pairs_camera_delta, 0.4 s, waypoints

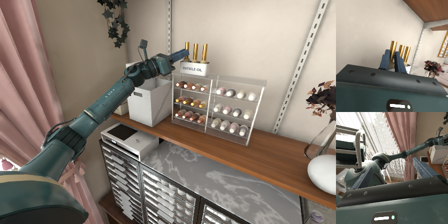R 237 -79 90, -97 7 25, 20 -44 88, 110. L 62 -226 583, 87 -47 18, 39 42 -82, 15. Camera 371, 0 -89 -46

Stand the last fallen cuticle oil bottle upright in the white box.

L: position x=+1 y=+6 z=+2 rotation rx=+0.0 ry=+0.1 rz=+0.0 grip=-14
